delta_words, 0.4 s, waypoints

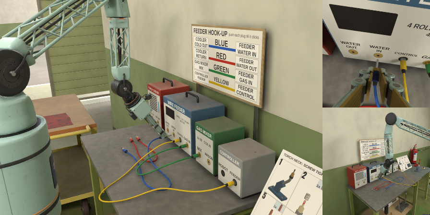R -31 642 1542, 52 82 23, 40 0 -92, 16. Camera 726, -2 31 95, 100 5 0

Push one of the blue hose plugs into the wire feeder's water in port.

R right 23 up 1 away 10 tipaway 0 close 15
